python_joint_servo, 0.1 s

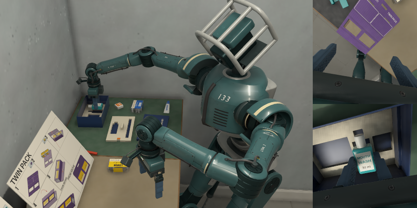R joints 79 73 -96 50 -82 75 5, 408 -660 54, -1 0 -100, -49 -87 1, 35. L joints 100 41 -84 97 -81 101 -122, 467 178 258, 0 0 -100, 0 -100 0, 110. Torso joints 387. Base. Camera 783 916 1061, -35 -77 -54, -90 43 -2
right.servo_j([1.371, 1.282, -1.682, 0.871, -1.426, 1.313, 0.083])
right.gripper.move(0.035)
left.servo_j([1.737, 0.711, -1.467, 1.700, -1.416, 1.763, -2.129])
left.gripper.move(0.110)
torso.move(0.387)
base.move(0.000, 0.000, 0.000)

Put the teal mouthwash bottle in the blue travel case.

right.servo_j([1.353, 1.275, -1.683, 0.866, -1.418, 1.294, 0.081])
right.gripper.move(0.000)
